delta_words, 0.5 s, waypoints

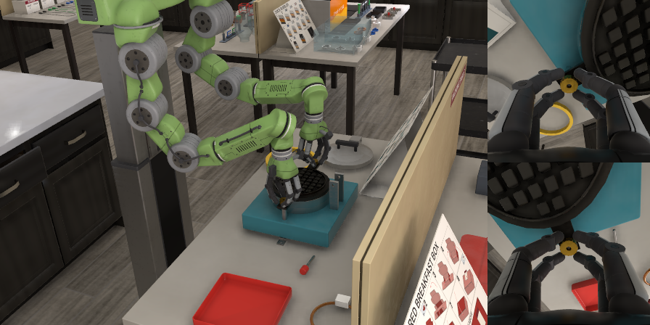R 56 950 1503, 0 100 0, 71 0 -71, 12, tips 18 -14 147, 18 14 147, -18 15 147, -18 -14 147. L 174 950 1740, 0 100 0, -86 0 -51, 13, tips 19 14 147, 18 -14 147, -18 -14 147, -18 14 146. Base. Camera 1092, -3 48 88, 100 7 0

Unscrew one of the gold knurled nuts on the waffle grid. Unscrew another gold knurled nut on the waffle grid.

R down 1 near 1 ccw 1 close 12t500505500i500494500m500494500r500506500 L down 1 ccw 2 close 12t500493500i500506500m500506500r500494500 B501499500
